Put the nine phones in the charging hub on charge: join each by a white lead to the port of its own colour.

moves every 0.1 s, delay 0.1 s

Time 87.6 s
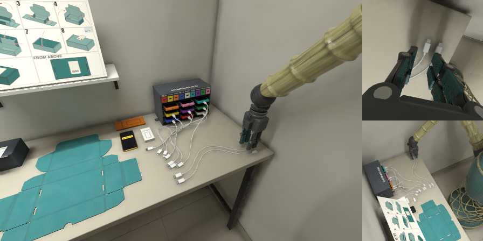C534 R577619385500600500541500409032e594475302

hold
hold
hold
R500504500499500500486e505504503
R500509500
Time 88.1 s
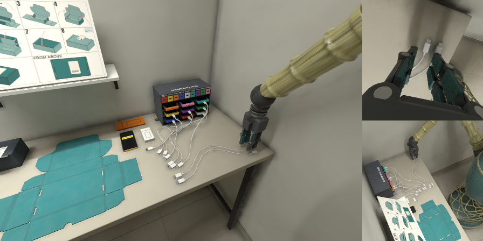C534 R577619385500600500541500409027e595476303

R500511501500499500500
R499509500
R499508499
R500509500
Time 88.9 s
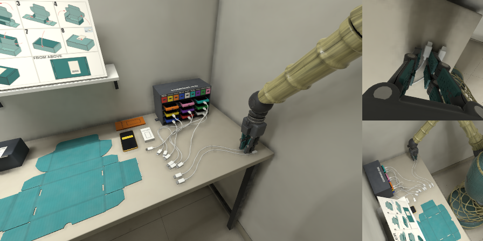C534 R577625385500600500542500409018e594478306

R500500500
hold
hold
hold
hold
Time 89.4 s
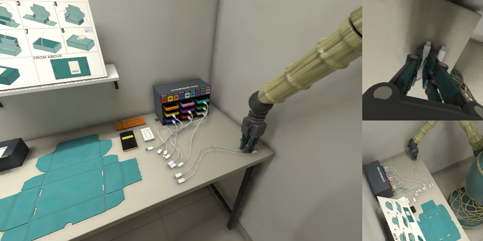C534 R577625385500600500542500409012e594478306

R495491503
R491482506500499500500
R485476509500493500500
R480474513500486500500
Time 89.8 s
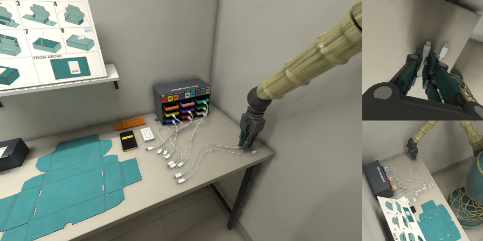C534 R573618388500600500546500411012e593476304

R475473517500478500500e508502499
R469471520500471501500
R467471522500465501500
R466472522500463500500
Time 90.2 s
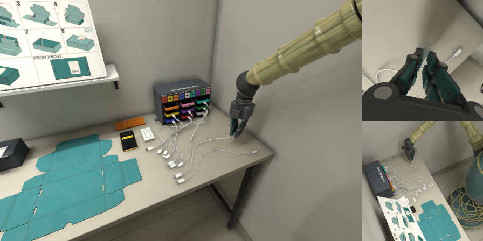C534 R560606396500600500579500438012e596478305

R464475523500462500500e505513514
R463479524500462501500e504517518
R462486526500463501500e498519523
R459492527500464501500e492521527
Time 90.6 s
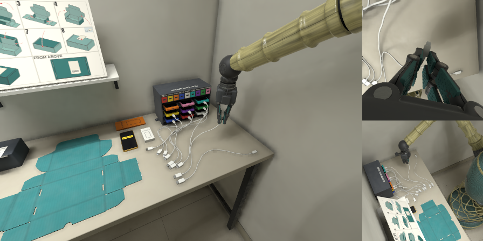C534 R544596407500600500600500492011e596485313

R457497528500466500500e487523530
R460500528501470500500
R466502527501478501500
R473503525501486501500
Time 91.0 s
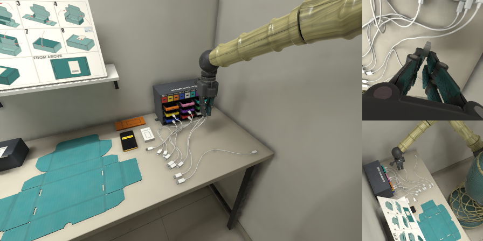C534 R525596420500600499593500538011e589495326

R480505524501493500500
R485506524500498500500
R489505521
R492504517
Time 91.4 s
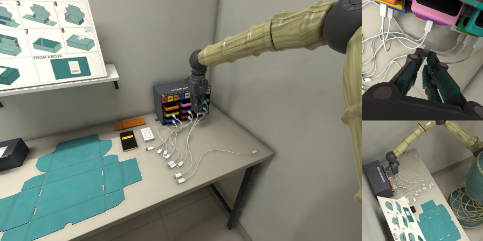C534 R520598429500600499591500542011e581501334

R496502510
hold
hold
hold
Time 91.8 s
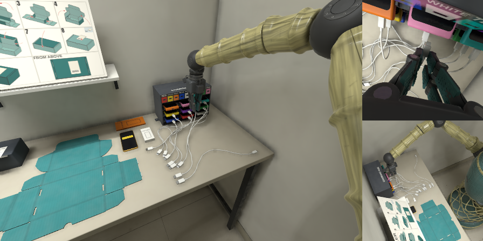C534 R519598432500600500591500541011e579503335

R496500501
R493500503e498504503
R494500504
R497501504
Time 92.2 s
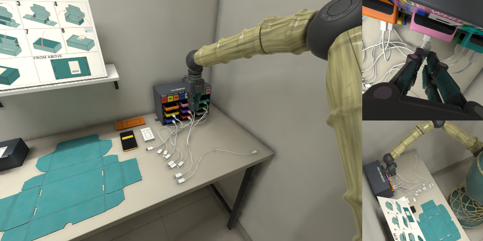C534 R517599433500600500591500541011e578504337

R498500502
R499499500501500500500
hold
hold
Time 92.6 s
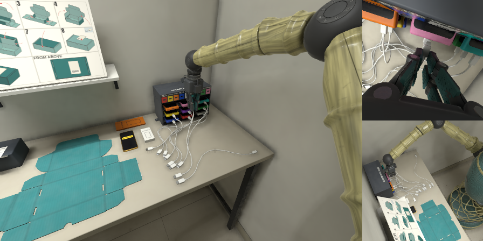C534 R516599434500600500591500541011e577504337

hold
R499500502
R498500503
R497500504
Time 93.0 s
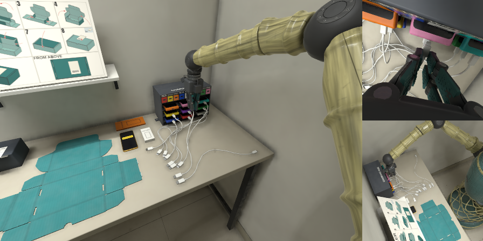C534 R516599435500600500591500541011e577505337

R498500504
R498500505
R497500506
R496501507
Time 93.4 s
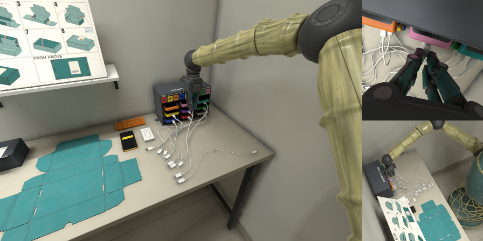C534 R515599436500600500591500541011e575506338

R496501507
hold
hold
hold
R498501504
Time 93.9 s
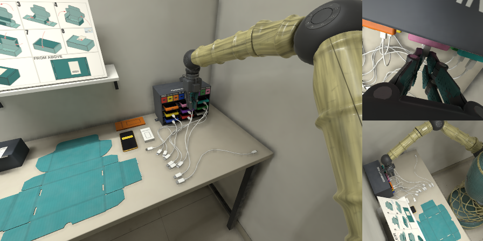C534 R515599437501600499591500541011e574507339

R499501503
R499501501
R499501500
hold
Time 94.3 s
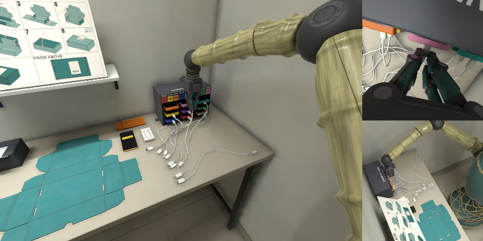C534 R515599436500600500591500541011e575506338

R499500500
R500500500
hold
hold
R500500500500500500510
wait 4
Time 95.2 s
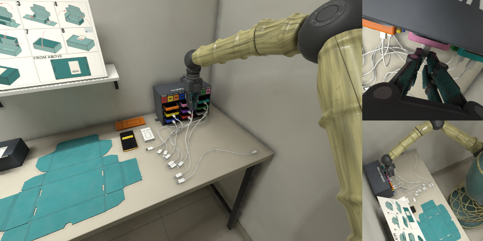C534 R515599436500600500591500541011e575506338

hold
R499500500
hold
R500496497
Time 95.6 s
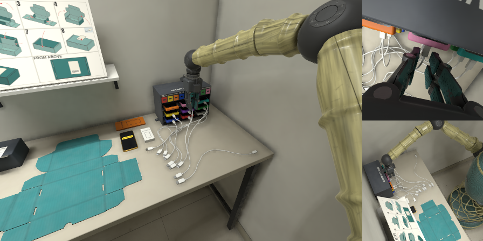C534 R515599436500600500591500541022e575506338

R502489494
R507484485
R514484472e523480480
R523489463500503500500
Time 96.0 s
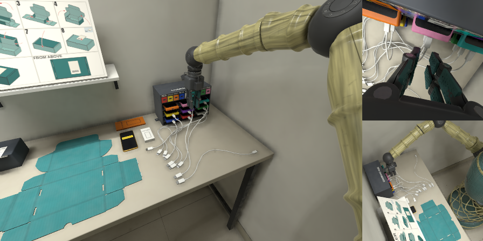C534 R519593429500600501591499541022e581500332

R531496462499509500500
R538502462499517500511
R543506463499527500500e529477467
R546507463499534500500e525478467
